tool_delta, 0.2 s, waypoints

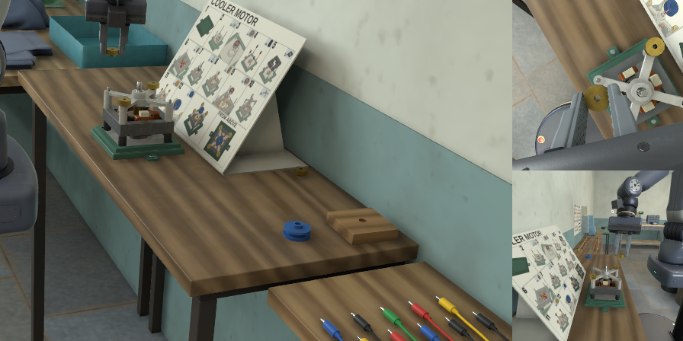R -238 426 1639, -8 93 36, 98 0 22, 24. Camera 1442, 4 37 93, 99 -10 0

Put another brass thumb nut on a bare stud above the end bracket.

R501496545500501500476
